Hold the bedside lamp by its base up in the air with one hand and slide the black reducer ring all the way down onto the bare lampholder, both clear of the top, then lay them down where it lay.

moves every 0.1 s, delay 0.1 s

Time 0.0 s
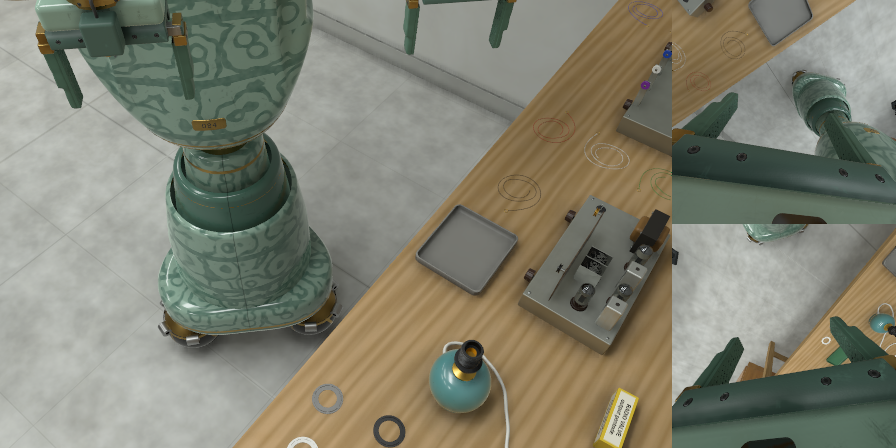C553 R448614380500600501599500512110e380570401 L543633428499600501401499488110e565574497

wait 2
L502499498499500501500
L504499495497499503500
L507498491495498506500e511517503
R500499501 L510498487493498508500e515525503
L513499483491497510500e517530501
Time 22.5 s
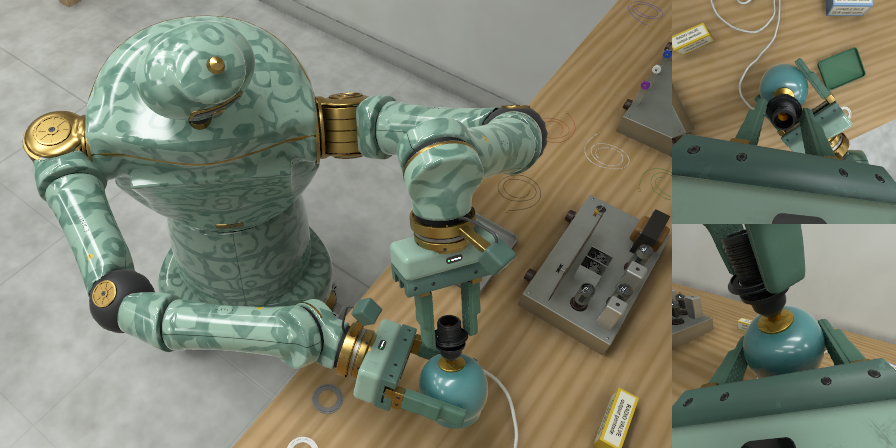C553 R544680322593500464467461414083e426696363 L536665333513588455405499470043e566655406

L500503499
hold
hold
hold
L500499501499500500519
hold
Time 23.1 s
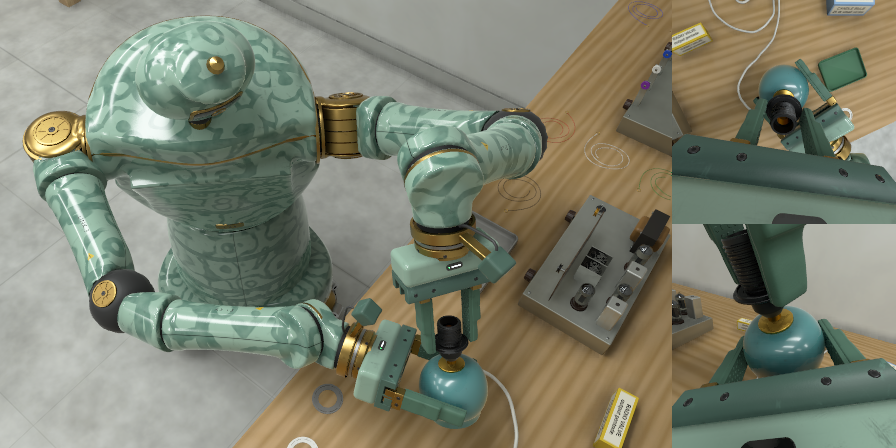C553 R544680322593500464467461414083e426696363 L536666332513588455404499470043e567655405

hold
hold
hold
hold
hold
hold
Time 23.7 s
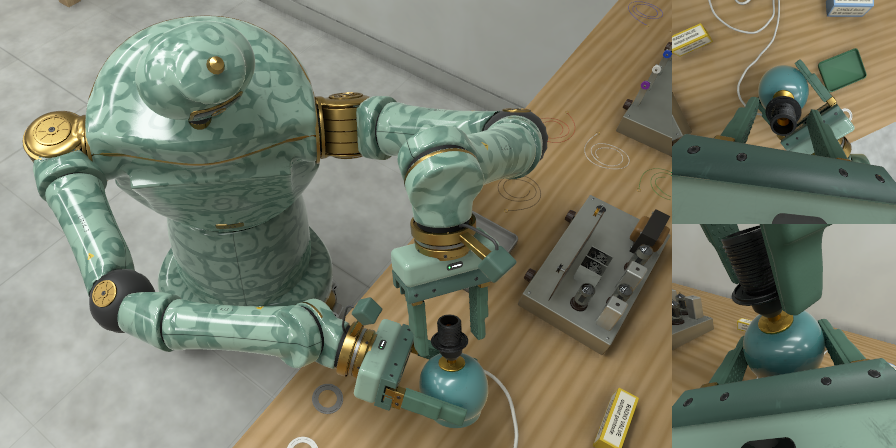C553 R544680322593500464467461414083e426696363 L536666332513588455404499470062e567656406

L499497502
L498490506
L497482510
L496474513
L495472515
L496476513
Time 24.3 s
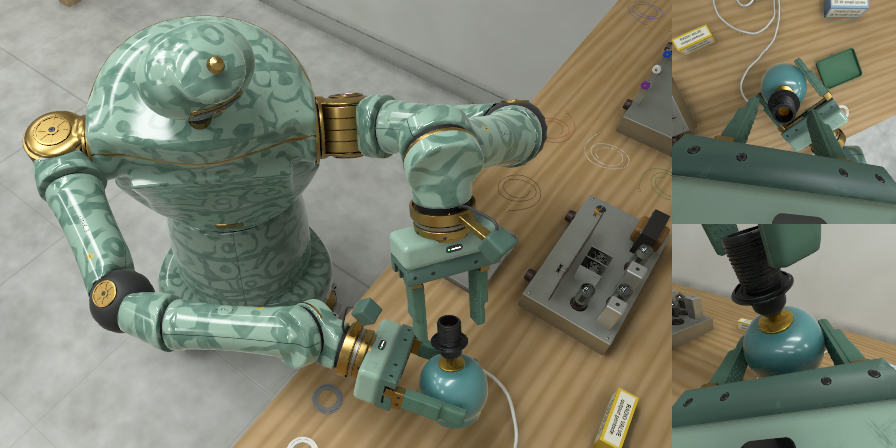C553 R544680322593500464467461414083e426696363 L535658336513588454404499470062e565650408

L497482510
L498490506
hold
hold
hold
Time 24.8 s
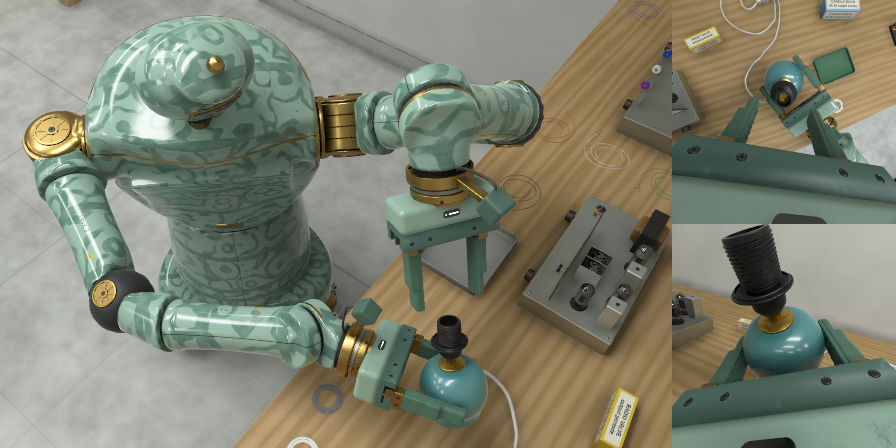C553 R544680322593500464467461414083e426696363 L534653339513588455404499470062e564647410

R502501505504500501500 L506497503
R505504509508500502500 L513495506
R508508513512500504500 L520494509
R508510515514500504500 L524493511
R507513514516500505500 L526493511
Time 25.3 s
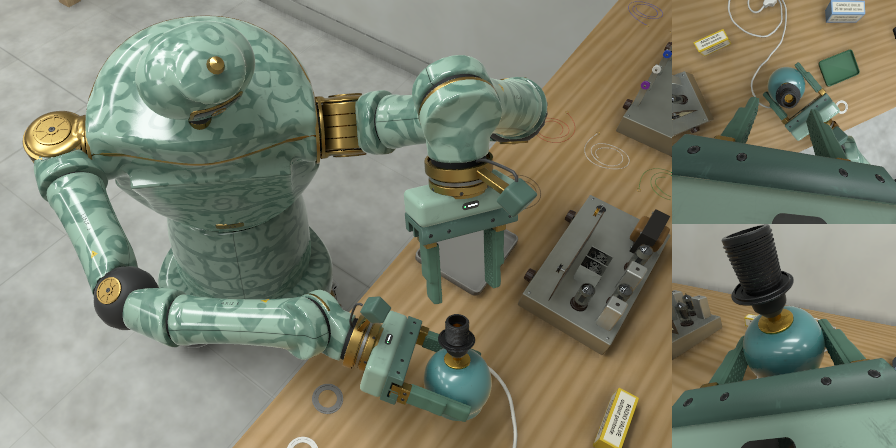C553 R547684326593510465468474409083e428695365 L542651342513588454404499470062e567648413

R507515514516500505500 L526493511
R506517512516500505500 L526493511
R505518510515500504500 L526493512
R503518508512500503500 L526493511
R502518506508500502500 L526493511
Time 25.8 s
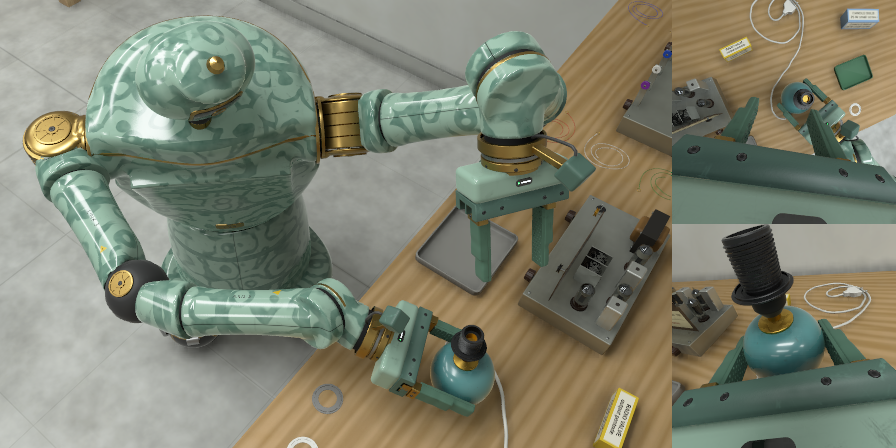C553 R550694332592527470469497405083e432695367 L556647347513588454404499471062e571649419

R501517504 L522493510
R501515503 L519494508
R500511502500500500500 L514495506500500500500
R500505502 L510497505
L505498504
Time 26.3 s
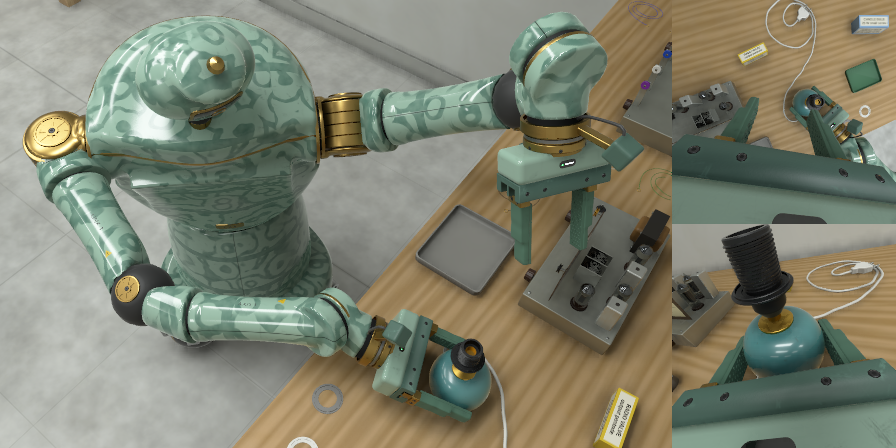C553 R551701333591528471469500405083e432699367 L565645350512588454404498471062e573650422

R500500501
hold
hold
R500498501
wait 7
R499499501500500500527
